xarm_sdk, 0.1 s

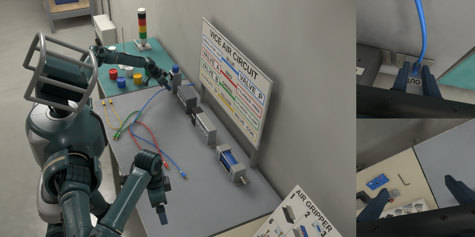R 306 -339 310, 14 0 -99, 0 100 0, 110. L 526 623 54, 51 10 -85, -19 98 0, 24. Base. Camera 195 -1023 1269, 18 74 -65, 98 -22 1
right.set_servo_cartesian([305.9, -338.6, 309.6, -179.8, 8.1, -179.9])
right.set_gripper_position(850)
left.set_servo_cartesian([525.5, 622.9, 53.8, 179.9, 31.4, -169.1])
left.set_gripper_position(188)
base.move(0.0, 0.0, 0.0)

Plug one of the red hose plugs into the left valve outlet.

right.set_servo_cartesian([306.1, -338.4, 309.6, -179.8, 8.1, -179.9])
left.set_servo_cartesian([521.4, 622.8, 60.8, 179.9, 31.4, -169.0])
left.set_gripper_position(235)
base.move(0.1, 0.0, 0.0)
